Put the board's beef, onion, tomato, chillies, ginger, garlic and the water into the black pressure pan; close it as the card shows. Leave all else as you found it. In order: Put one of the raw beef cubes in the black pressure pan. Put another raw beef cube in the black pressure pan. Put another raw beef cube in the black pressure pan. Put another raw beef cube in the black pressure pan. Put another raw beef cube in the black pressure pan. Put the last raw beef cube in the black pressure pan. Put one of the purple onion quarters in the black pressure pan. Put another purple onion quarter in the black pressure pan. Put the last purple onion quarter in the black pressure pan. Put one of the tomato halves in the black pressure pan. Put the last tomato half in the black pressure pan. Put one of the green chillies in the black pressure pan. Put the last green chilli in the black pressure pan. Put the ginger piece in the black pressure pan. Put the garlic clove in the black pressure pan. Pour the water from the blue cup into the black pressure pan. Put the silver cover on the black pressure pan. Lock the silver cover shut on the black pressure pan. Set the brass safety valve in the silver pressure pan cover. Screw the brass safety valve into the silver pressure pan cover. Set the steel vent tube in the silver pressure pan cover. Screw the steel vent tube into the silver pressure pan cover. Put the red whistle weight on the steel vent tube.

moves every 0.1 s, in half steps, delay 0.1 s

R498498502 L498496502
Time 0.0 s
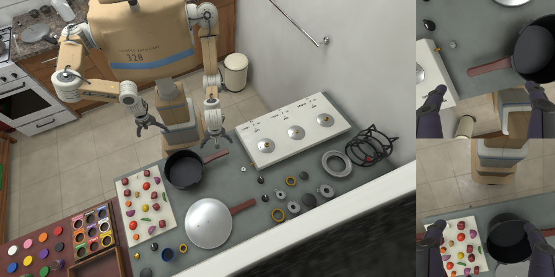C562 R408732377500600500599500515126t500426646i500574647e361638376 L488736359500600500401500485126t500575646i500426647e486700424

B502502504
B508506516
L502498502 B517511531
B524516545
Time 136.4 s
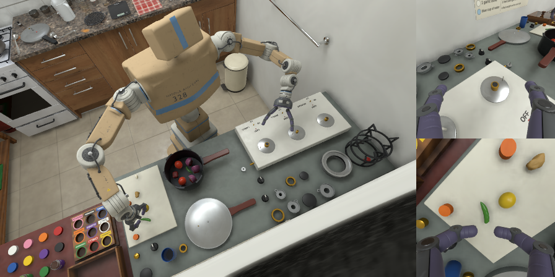C562 R392774279500600500537500593024t500480630i500520630e370681324 L569748388475553419405500530126t500575646i500426647e565718495

R500508504
R500520504
R500540502
R498554504
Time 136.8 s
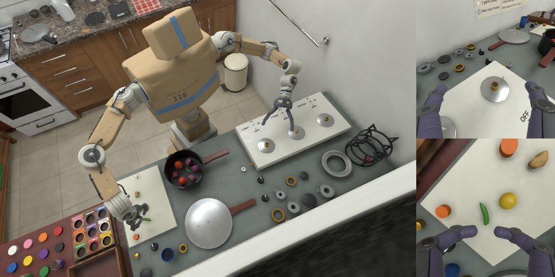C562 R392779279500600500537500593024t500480630i500520630e371684323 L569748388475553419405500530126t500575646i500426647e565718495

R498556504
R500550502
R500536502
R498522504
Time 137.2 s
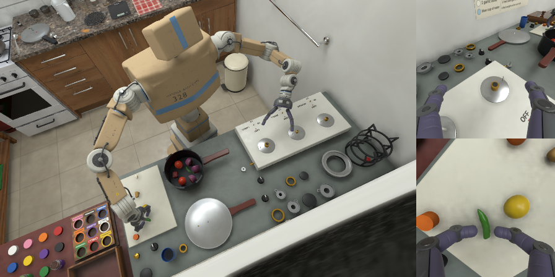C562 R392790280500600500537500593024t500480630i500520630e375690323 L569748388475553419405500530126t500575646i500426647e565718495

R498510504
hold
hold
Rt500506500i500495500
hold
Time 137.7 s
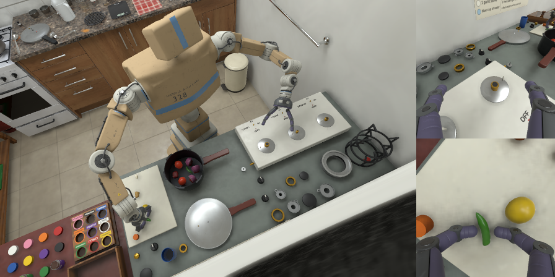C562 R392792280500600500537500593023t500480630i500520630e375691323 L569748388475553419405500530126t500575646i500426647e565718495

R500496502
Rt500503500i500495500
Ri500495500
Rt500502500i500498500
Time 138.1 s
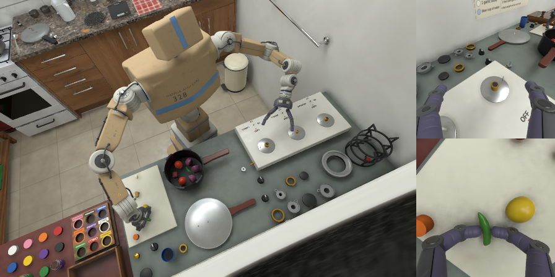C562 R392792280500600500537500593012t500486630i500514630e375691323 L569748388475553419405500530126t500575646i500426647e565718495

Rt500499499i500498499
Rt500501498i500496497
Rt500503497i500493495
Ri500494497
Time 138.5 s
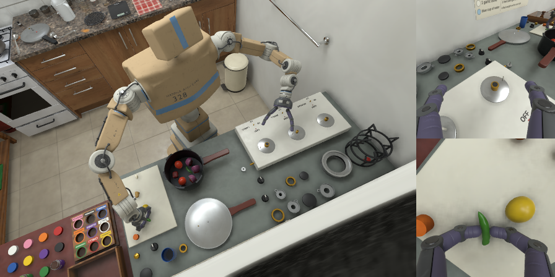C562 R392792280500600500537500593010t500486629i500513630e375691323 L569748388475553419405500530126t500575646i500426647e565718495

Rt500505498i500494498
hold
hold
R500484502i500494498
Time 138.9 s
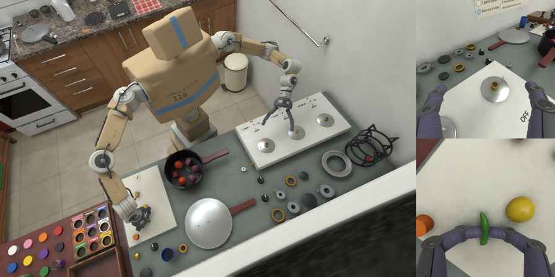C562 R392792280500600500537500593008t500487629i500512629e375691323 L569748388475553419405500530126t500575646i500426647e565718495

R500468502i500493497
R502444508t500504499
R508424516500502500500
R526420536500506500500
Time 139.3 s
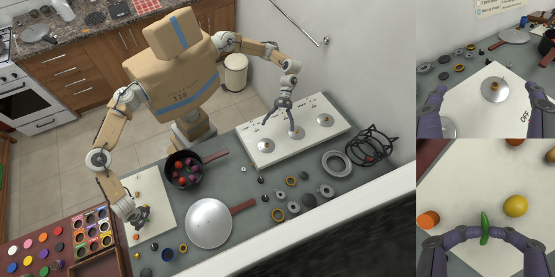C562 R393783280500600500537500593007t500487629i500511630e370685324 L569748388475553419405500530126t500575646i500426647e565718495

R544432558502510500500
R554442572502512500500
R558452578502514500500e500476504
R562456580502514500500e508476498
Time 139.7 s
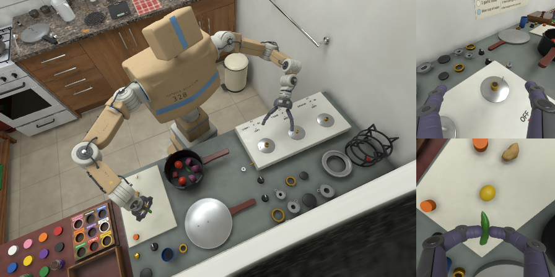C562 R402770293501600499544500590007t500487630i500511630e365679326 L569748388475553419405500530126t500575646i500426647e565718495

R562458580502514500500e520472496
R562466582502514500500e530470494
R564476584502514500500e542468492
R566484584502514500500
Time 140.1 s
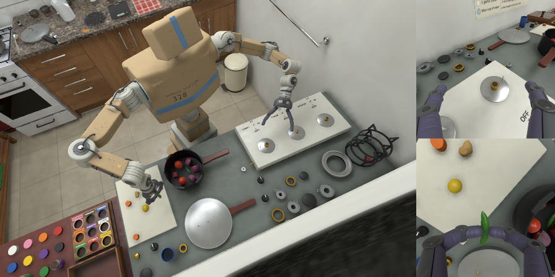C562 R416762309500600499553501585007t500487630i500511630e370672325 L569748388475553419405500530126t500575646i500426647e566718495

R566492588504516500500
R566498588504514500500
R566500586502514500500
R566500586502514498500e590492496
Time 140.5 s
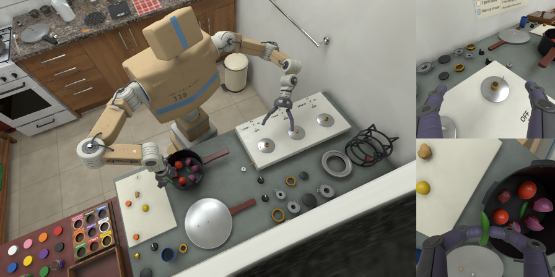C562 R430761327499600499562501578007t500487630i500511630e384670322 L569748388475553419405500530126t500575646i500426647e565718495

R564506586502514498500
R552530570502512500500
R540560552502508500500
R520584528
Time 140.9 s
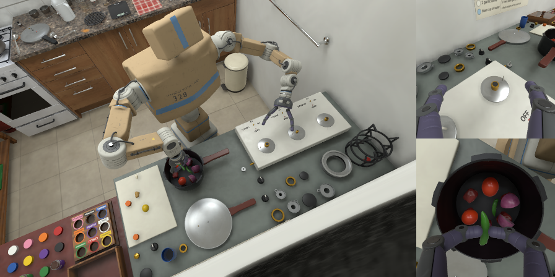C562 R443766344499600500569501572007t500487630i500511630e403674322 L569748389475553419405500530126t500575646i500426647e565718495

R504596508
R496584500
R494566500
R496544500
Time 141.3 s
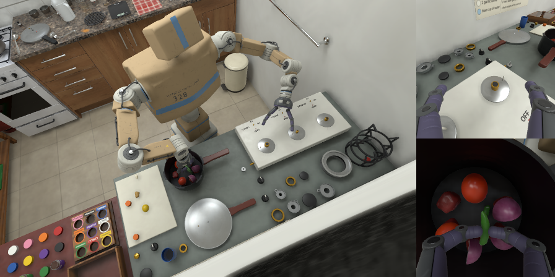C562 R445784346499600500570500572007t500487630i500511630e407687322 L569748388475553419405500530126t500575646i500426647e565718495

R496528500
R496512500
hold
R498498500
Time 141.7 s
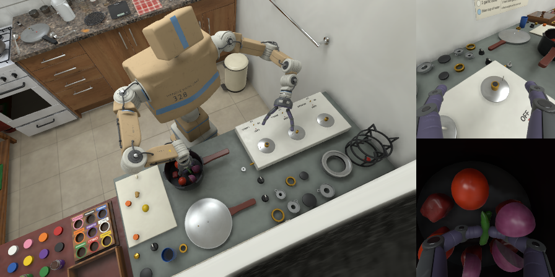C562 R445790346499600500570500572007t500487630i500511630e407690323 L569748389475553419405500530126t500575646i500426647e565718495

hold
Ri500494497
Rt500501499i500498499
Rt500499500i500501500
Rt500496500i500503500
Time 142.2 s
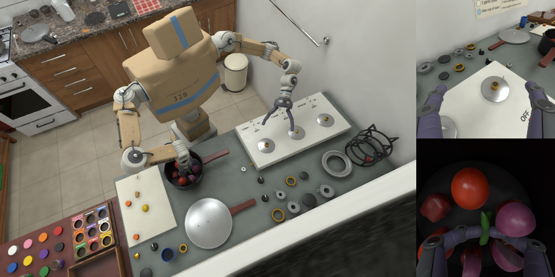C562 R445790346500600500570500572008t500487630i500512630e407690323 L569748388475553419405500530126t500575646i500426647e565718495

Rt500494500i500505500
Rt500494500i500506500
Ri500505500
hold
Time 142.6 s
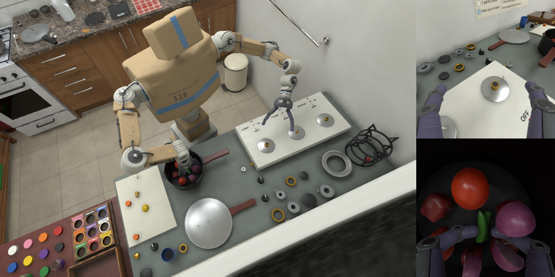C562 R445790346500600500570500572020t500481630i500517630e407690323 L569748388475553419405500530126t500575646i500426647e565718495

hold
hold
R498496500
R498486500
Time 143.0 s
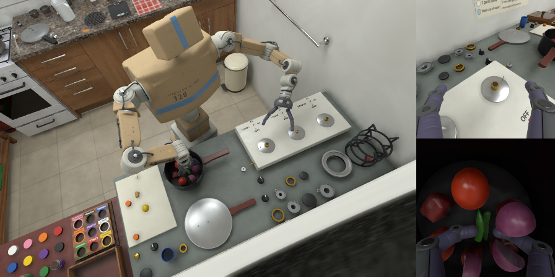C562 R445790346500600500570500572022t500480630i500519630e407690323 L569748388475553419405500530126t500575646i500426647e565718495

R498470502
R496444502
R496422500
R496406498
